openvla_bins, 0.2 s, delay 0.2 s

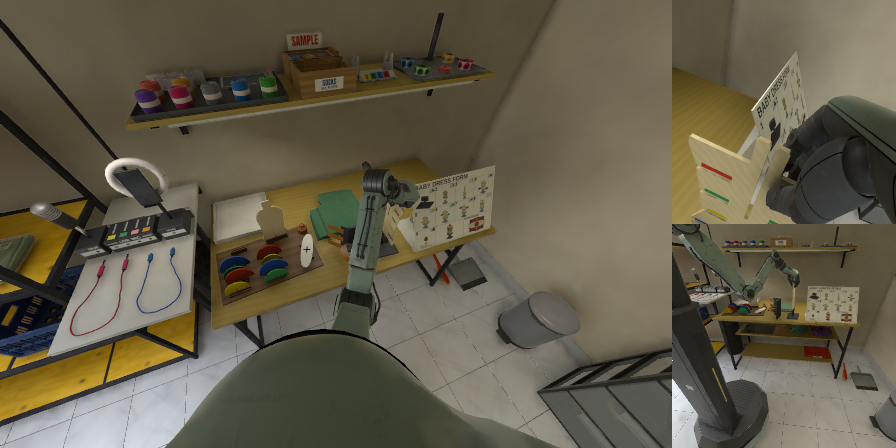R 224 -81 840, 0 37 93, 95 -29 12, 1, tips 20 45 148, 31 66 150, 7 65 150, -14 52 67. Base. Head -10 49. Camera 1679, 0 -65 -76

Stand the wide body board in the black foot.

128 128 128 128 128 128 38 128 122 129 128 134 128 128 135 128 128 127 132 128 128 128 128 128
